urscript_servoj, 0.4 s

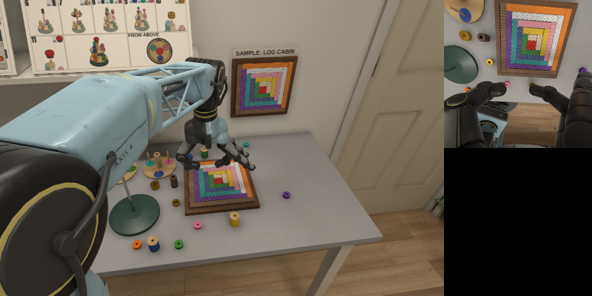R joints -19 6 -19 100 2 74 66, 613 9 164, 1 0 -100, 39 -92 0, 41, tips 0 -33 158, 30 119 162, 0 31 160, -30 124 158. Torso joints 141. Camera 92 -165 679, 75 19 -63, 25 -97 1
servoj([-0.3238, 0.1107, -0.3372, 1.7369, 0.0401, 1.2921, 1.1523])
rq_move(186)
set_thumb([0.000, -0.033, 0.158])
set_index([0.030, 0.119, 0.162])
set_middle([0.000, 0.031, 0.160])
set_ring([-0.030, 0.124, 0.158])
set_torso([0.141])

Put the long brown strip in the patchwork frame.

halt
